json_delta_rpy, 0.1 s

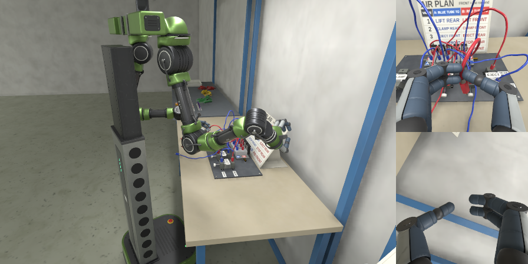R 403 -612 417, 97 18 -16, 8 42 91, 24, tips 0 -21 130, 12 20 130, -12 20 131. L 414 -18 219, 83 -38 -41, -46 -88 -11, 0, tips 0 9 129, 12 -8 130, -12 -8 130. Base. Camera -362 -1148 804, 47 78 -40, 86 -52 0

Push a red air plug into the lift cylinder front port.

{"right": {"position": {"x": -0.3, "y": 0.2, "z": 0.2}}, "left": {"position": {"x": 13.6, "y": 4.0, "z": -1.8}, "rotation": {"roll": -0.8, "pitch": -3.3, "yaw": -1.3}}}
